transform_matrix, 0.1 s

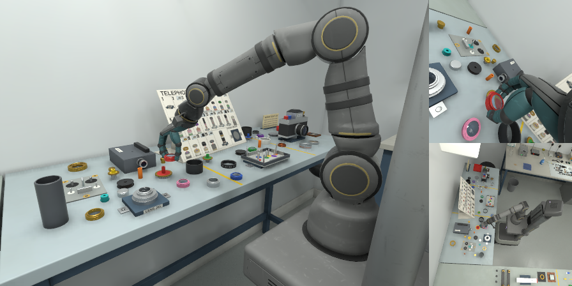R 478 183 91, 0 0 -100, 97 23 0, 34, tips 13 16 104, 20 62 105, 6 62 105. Base. Camera -101 502 314, 74 -62 -27, -64 -77 2
matrix: -0.231 0.973 0.002 0.478 0.973 0.231 -0.002 0.183 -0.002 0.001 -1.000 0.091; gripper: 0.034; thumb: 0.013 0.016 0.104; index: 0.020 0.062 0.105; middle: 0.006 0.062 0.105
base: 0.000 0.000 0.000

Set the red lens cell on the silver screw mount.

matrix: -0.290 0.957 0.000 0.448 0.957 0.290 0.007 0.248 0.006 0.002 -1.000 0.091; gripper: 0.019; thumb: 0.014 0.029 0.102; index: 0.019 0.055 0.103; middle: 0.006 0.055 0.103
